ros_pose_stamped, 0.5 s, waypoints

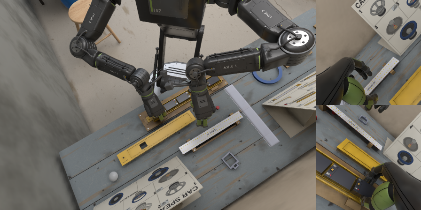R 445 26 42, -4 -4 -100, 71 70 -6, 29, tips 15 25 124, 24 69 125, 7 69 125, -10 43 56, -22 41 51. L 467 205 155, 0 1 -100, -86 -51 -1, 42, tips 15 -18 124, 24 -75 126, 6 -75 125, -10 -40 66, -21 -39 59. Base. Camera 743 181 951, -34 -17 -93, -25 96 -8
right_pose: {position: {x: 0.4446, y: 0.0259, z: 0.0424}, orientation: {x: -0.385, y: -0.923, z: 0.029, w: 0.011}}
right_gripper: {position: 0.0292}
right_thumb: {thumb_x: 0.0153, thumb_y: 0.0247, thumb_z: 0.1241}
right_index: {index_x: 0.0243, index_y: 0.0687, index_z: 0.1248}
right_middle: {middle_x: 0.0067, middle_y: 0.0689, middle_z: 0.1247}
right_ring: {ring_x: -0.0101, ring_y: 0.0432, ring_z: 0.0560}
right_little: {little_x: -0.0218, little_y: 0.0415, little_z: 0.0512}
left_pose: {position: {x: 0.4668, y: 0.2051, z: 0.1555}, orientation: {x: -0.869, y: 0.495, z: 0.003, w: 0.006}}
left_gripper: {position: 0.0421}
left_thumb: {thumb_x: 0.0148, thumb_y: -0.0180, thumb_z: 0.1242}
left_index: {index_x: 0.0236, index_y: -0.0753, index_z: 0.1255}
left_middle: {middle_x: 0.0059, middle_y: -0.0750, middle_z: 0.1254}
left_ring: {ring_x: -0.0097, ring_y: -0.0401, ring_z: 0.0661}
left_little: {little_x: -0.0212, little_y: -0.0386, little_z: 0.0592}
base: {forward: 0.0000, left: 0.0000, turn_left: 0.000}

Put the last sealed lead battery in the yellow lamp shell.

right_pose: {position: {x: 0.4419, y: 0.0228, z: 0.0356}, orientation: {x: -0.384, y: -0.923, z: -0.008, w: -0.004}}
right_gripper: {position: 0.0146}
right_thumb: {thumb_x: 0.0193, thumb_y: 0.0516, thumb_z: 0.1151}
right_index: {index_x: 0.0225, index_y: 0.0559, index_z: 0.1211}
right_middle: {middle_x: 0.0056, middle_y: 0.0559, middle_z: 0.1199}
right_ring: {ring_x: -0.0104, ring_y: 0.0427, ring_z: 0.0561}
right_little: {little_x: -0.0211, little_y: 0.0406, little_z: 0.0520}
left_pose: {position: {x: 0.4669, y: 0.2049, z: 0.1552}, orientation: {x: -0.869, y: 0.495, z: 0.004, w: 0.006}}
left_thumb: {thumb_x: 0.0150, thumb_y: -0.0178, thumb_z: 0.1243}
left_index: {index_x: 0.0236, index_y: -0.0750, index_z: 0.1256}
left_middle: {middle_x: 0.0059, middle_y: -0.0753, middle_z: 0.1254}
left_ring: {ring_x: -0.0097, ring_y: -0.0401, ring_z: 0.0662}
left_little: {little_x: -0.0210, little_y: -0.0386, little_z: 0.0592}
base: {forward: -0.0001, left: 0.0000, turn_left: 0.000}
